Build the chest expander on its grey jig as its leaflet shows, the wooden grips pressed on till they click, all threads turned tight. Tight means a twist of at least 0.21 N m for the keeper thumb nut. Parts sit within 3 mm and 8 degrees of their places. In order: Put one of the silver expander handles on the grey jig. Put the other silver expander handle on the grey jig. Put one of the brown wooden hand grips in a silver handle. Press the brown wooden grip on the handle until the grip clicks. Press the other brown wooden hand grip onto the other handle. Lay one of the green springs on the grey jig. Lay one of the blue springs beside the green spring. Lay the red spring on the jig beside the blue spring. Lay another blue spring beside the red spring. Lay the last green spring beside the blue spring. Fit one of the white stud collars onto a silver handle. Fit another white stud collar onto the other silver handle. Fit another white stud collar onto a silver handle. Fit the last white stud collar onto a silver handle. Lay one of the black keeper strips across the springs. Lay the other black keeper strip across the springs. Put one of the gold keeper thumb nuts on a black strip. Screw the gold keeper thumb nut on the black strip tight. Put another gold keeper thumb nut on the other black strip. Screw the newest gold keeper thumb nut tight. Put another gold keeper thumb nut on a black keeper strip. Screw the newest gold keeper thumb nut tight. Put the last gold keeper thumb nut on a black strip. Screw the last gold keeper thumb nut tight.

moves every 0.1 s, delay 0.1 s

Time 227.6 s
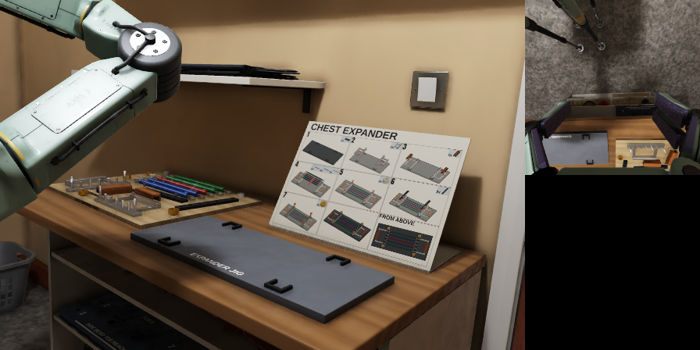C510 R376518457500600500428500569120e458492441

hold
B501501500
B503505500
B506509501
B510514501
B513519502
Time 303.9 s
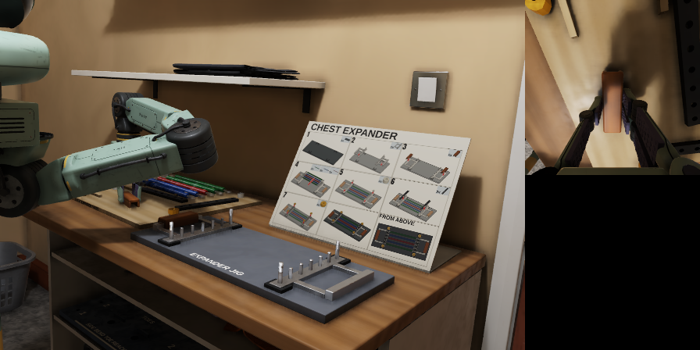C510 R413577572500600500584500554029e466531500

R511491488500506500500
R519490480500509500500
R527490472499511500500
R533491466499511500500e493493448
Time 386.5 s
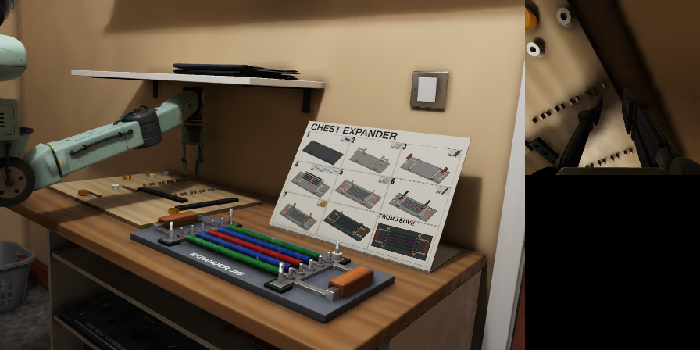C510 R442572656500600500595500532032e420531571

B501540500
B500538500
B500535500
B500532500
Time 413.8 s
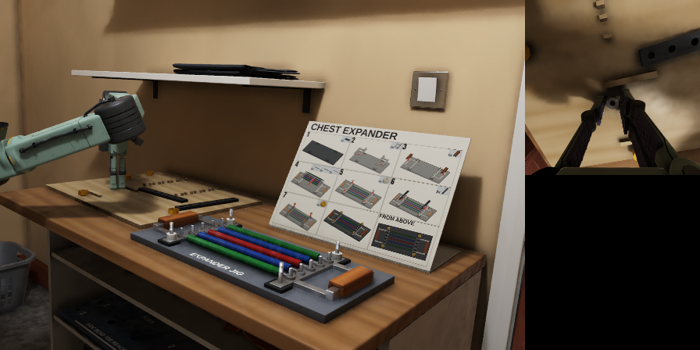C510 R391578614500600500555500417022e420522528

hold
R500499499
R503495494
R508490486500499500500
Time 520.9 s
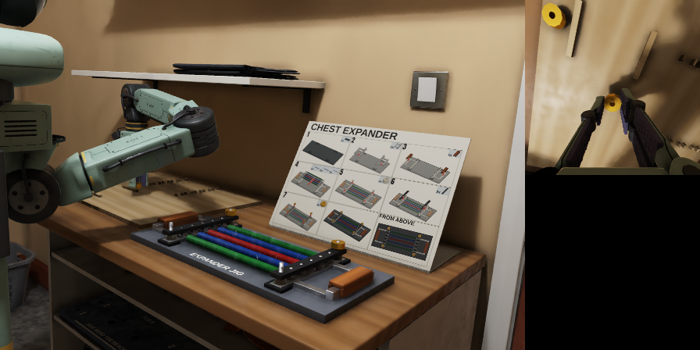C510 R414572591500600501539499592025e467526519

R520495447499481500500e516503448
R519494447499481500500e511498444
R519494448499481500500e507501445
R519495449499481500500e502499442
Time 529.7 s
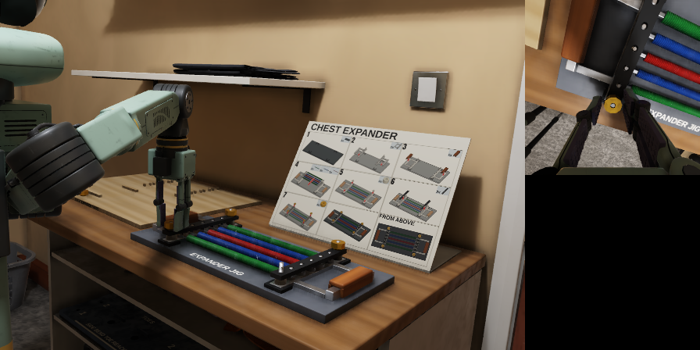C510 R457570493501600500597499474036e434528408

R500500500500444500500e500501500
R500500499499446500500e500500500
R500500499499445500500e501502500
R500500500500445501500e500500500
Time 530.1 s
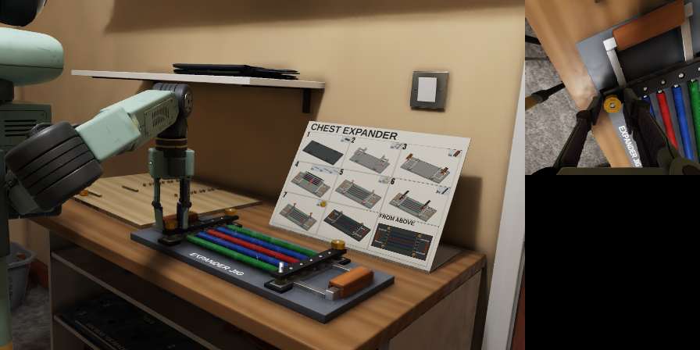C510 R457569493501600500584499554036e434528408

R500500500500444501500e498497500
R500499499500445500500e498498500
R500500499500444500500e499500500
R500500500500446500500e501502500
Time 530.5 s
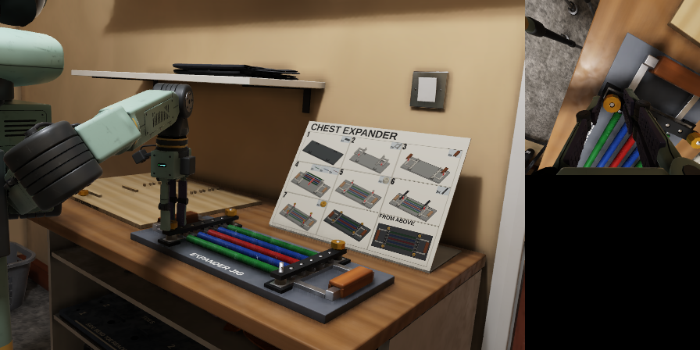C510 R457569493500600500516500599036e434528407

R501500500500445500500e503503501
R501500500499444500500e502500501
R501500500499445500500e508508502
R500500500500452500480
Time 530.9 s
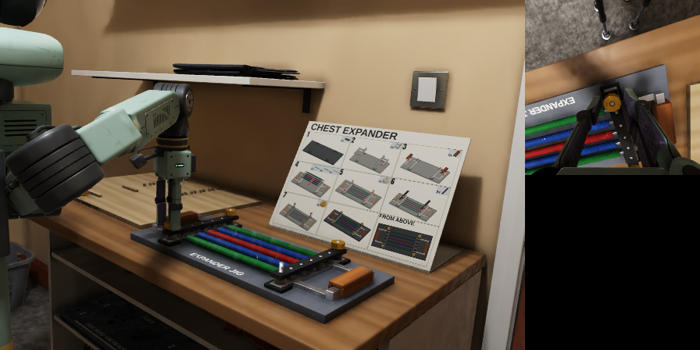C510 R457569493500600500439500579036e435529408

R500500500500492500500e503504500
R500500500500533500500e485477499
R499499500500551500500
R500500500500556500500e482475500
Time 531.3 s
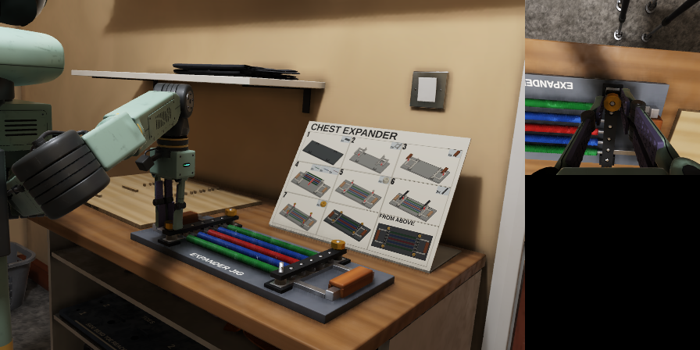C510 R457569493500600500427500568026e435529408

R500500500500557500500e489485501
R499500500500555500500e494493500
R499500500500555499500e498498500
R499500500500557499500e500500500
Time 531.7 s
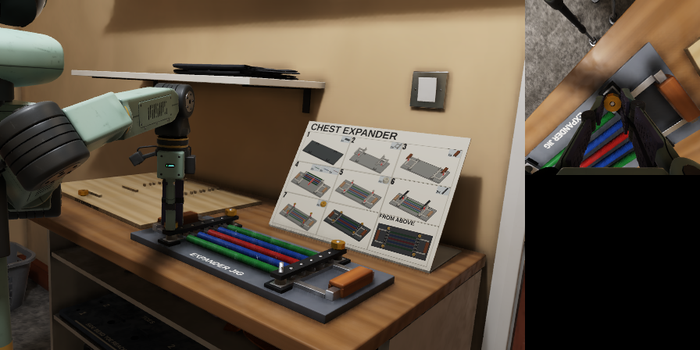C510 R457569492500600500501500600026e430521408

R499500501501556500500e502503500
R499500501501555500500e500501500
R499500501501556499500e498498500
R499500501500554499500e500500499
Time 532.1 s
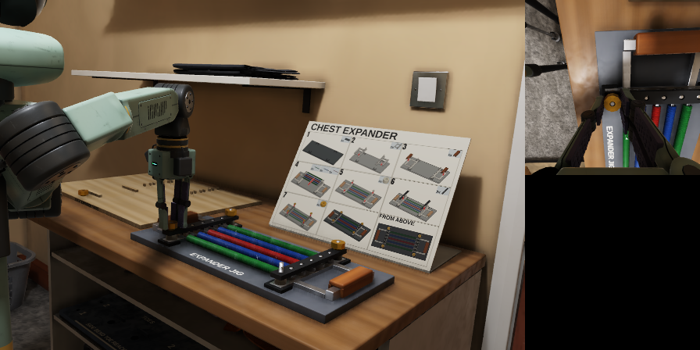C510 R457569492500600499576500565025e430521408

R499500501501556499500e503504501
R499500501501556499500e501503500
R499500502501556499500e499498501
R499500502500556499500e501499501
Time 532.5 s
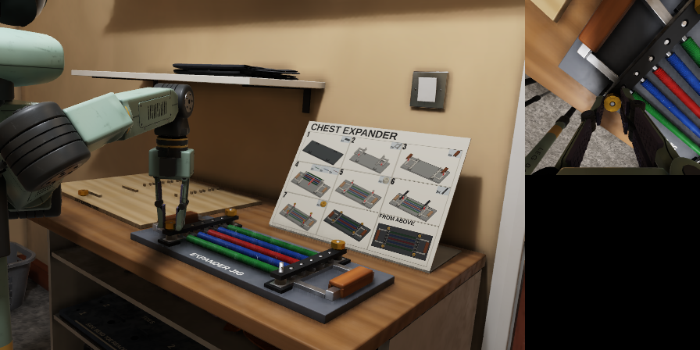C510 R457570492500600499599500488025e430522408

R500500502500556499500e503501501
R500500502500556499500e502501500
R500500502501557499500e501500501
R500500502500555499500e503502500
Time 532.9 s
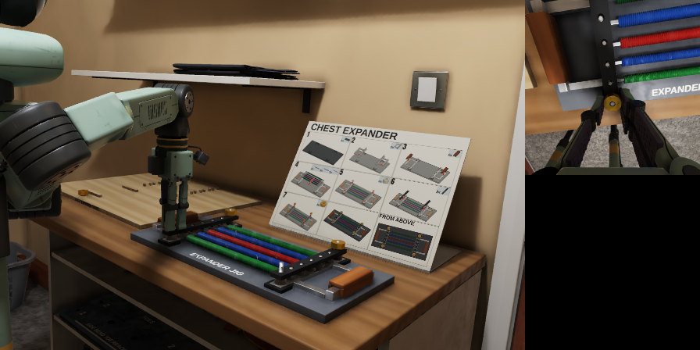C510 R457570492500600499557499418025e430522408

R500500502500555499500e501500500
R500500502501555499500e499498501
R501500501501555499500e499499500
R501500501501555499500e500500500
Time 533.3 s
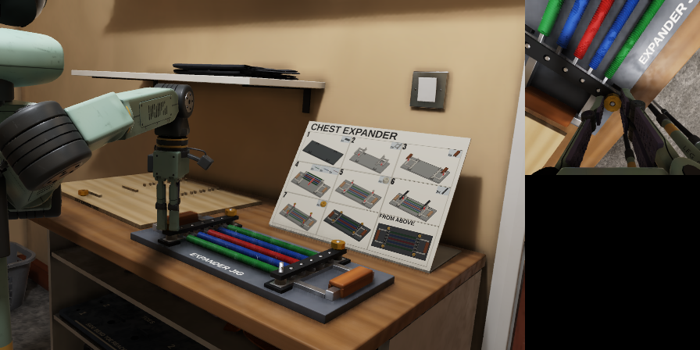C510 R457570493500600499477499403025e430521408

R501500501501556500500e503504500
R501500501501556499500e500501500
R501500501501557499500e497498500
R501500501500553499500e497496500
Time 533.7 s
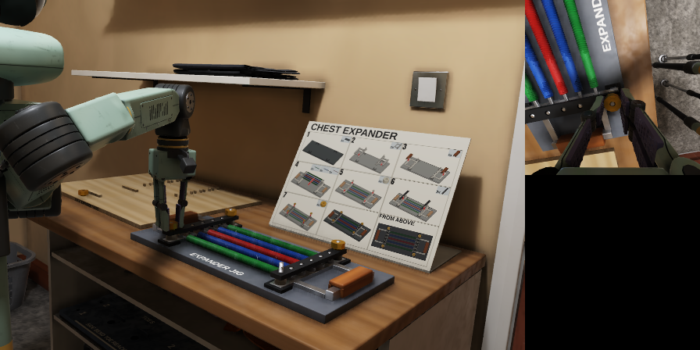C510 R457570493500600499413499451025e430521408

R501500500500532499500
hold
R501500500500502499500
hold
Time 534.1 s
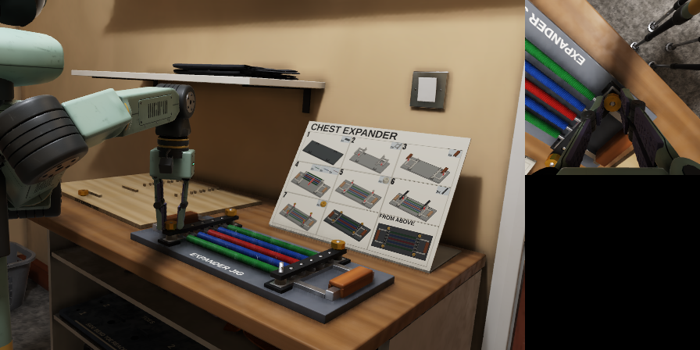C510 R457570493499600499400499499025e429520408

hold
R500500501500476499510
R500500501500453500500e515521498
R500500501500444500500e515521499
